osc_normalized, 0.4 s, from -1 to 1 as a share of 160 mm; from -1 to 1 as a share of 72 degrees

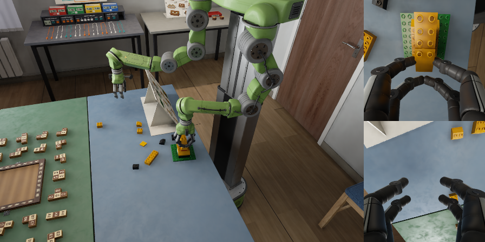R 452 -451 170, 0 0 -100, 56 83 0, 54, tips 19 -35 147, 18 35 147, -18 35 147, -18 -35 147. L 325 80 112, 0 0 -100, -91 42 0, 25, tips 18 20 146, 18 -21 146, -18 -6 140, -18 5 140. Base. Camera 876 850 1074, -43 -63 -65, -84 55 2

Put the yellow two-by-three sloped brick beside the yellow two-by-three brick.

[0.000, 0.000, 0.000, 0.000, 0.000, 0.000, 0.14, 0.000, 0.000, 0.000, 0.000, 0.000, 0.000, 0.000, 0.000, 0.000, 0.000, 0.000, 0.000, -0.003, 0.001, -0.050, 0.000, 0.000, 0.000, 0.84, 0.000, 0.000, 0.000, 0.000, 0.000, 0.000, 0.000, 0.000, 0.000, 0.000, 0.000, 0.000, 0.000, 0.000, 0.000]
